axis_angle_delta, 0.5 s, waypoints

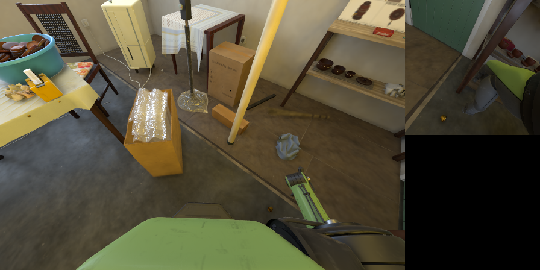R 253 -511 425, 5 -12 -99, -64 -77 6, 45, tips 15 5 125, 15 88 126, 6 43 74, -10 40 66. Base. Camera 121 2 1201, 56 2 -83, 3 -100 0

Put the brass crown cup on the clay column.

position: 0.0 0.0 -13.1; gripper: 4.6; thumb: 0.0 0.0 0.0; index: 0.0 0.0 0.0; middle: 0.0 0.0 0.0; ring: 0.0 0.0 0.0
base: 0.0 0.0 0.0
